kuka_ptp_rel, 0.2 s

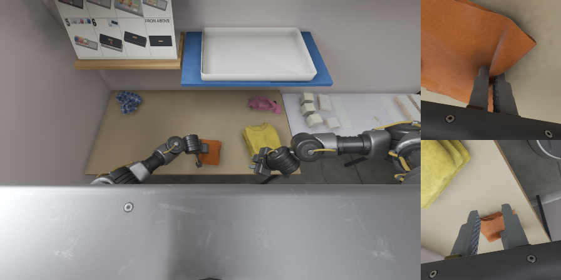R joints 51 46 -104 122 -34 -50 65, 341 -193 911, 26 26 -93, -93 34 -16, 30. L joints 18 9 -49 73 -28 -59 73, 453 50 778, 24 -15 -96, 7 99 -14, 8. Torso joints 942. Base. Head 0 64. Camera 112 0 1617, 44 0 -90, 0 -100 0

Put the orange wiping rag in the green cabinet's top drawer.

R: PTP_REL {A1 -0.03, A2 0.05, A3 0.00, A4 0.05, A5 0.07, A6 -0.04, A7 -0.07}
L: PTP_REL {A1 -0.22, A2 -0.34, A3 -0.49, A4 3.56, A5 0.48, A6 -4.16, A7 0.94}
L: GRIP(6.8)
